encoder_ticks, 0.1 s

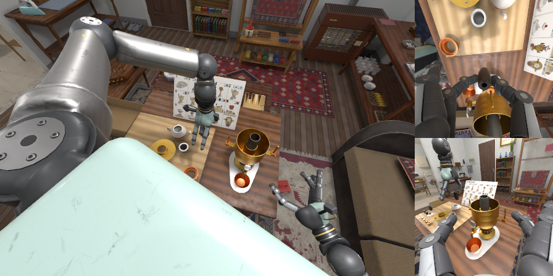R joints -28 30 -2 120 -36 12 108, 408 -95 310, 58 81 -9, 81 -58 1, 103, tips 0 -61 145, 23 102 130, 0 60 147, -23 102 129. L joints 86 56 -105 112 -73 -9 -25, 451 285 256, 0 -1 -100, 99 17 0, 19, tips 0 20 144, 23 -81 144, 0 -17 146, -23 -89 140. Torso joints 899. Base. Head 35 58. Camera 106 38 869, 43 30 -85, 57 -82 0
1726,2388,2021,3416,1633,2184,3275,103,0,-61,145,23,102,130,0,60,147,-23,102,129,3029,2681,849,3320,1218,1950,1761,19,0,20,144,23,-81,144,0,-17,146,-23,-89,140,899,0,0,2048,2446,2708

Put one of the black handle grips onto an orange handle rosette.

1726,2386,2021,3415,1631,2184,3274,104,0,-61,145,23,102,130,0,60,146,-23,103,129,3108,2578,789,3295,1237,2005,1839,4,0,10,141,23,-81,144,0,-1,140,-23,-88,141,899,0,0,2048,2446,2708
